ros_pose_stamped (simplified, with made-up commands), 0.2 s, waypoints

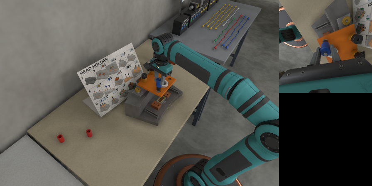R 468 122 252, 0 0 -100, 91 41 0, 31. Base. Camera -211 488 949, 65 -24 -72, -35 -94 1
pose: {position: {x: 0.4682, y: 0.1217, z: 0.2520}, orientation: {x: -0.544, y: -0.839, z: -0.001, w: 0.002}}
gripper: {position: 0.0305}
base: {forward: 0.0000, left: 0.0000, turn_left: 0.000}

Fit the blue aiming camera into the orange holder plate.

pose: {position: {x: 0.4668, y: 0.1215, z: 0.2393}, orientation: {x: -0.543, y: -0.839, z: -0.004, w: 0.001}}
gripper: {position: 0.0000}
base: {forward: 0.0001, left: 0.0009, turn_left: 0.000}
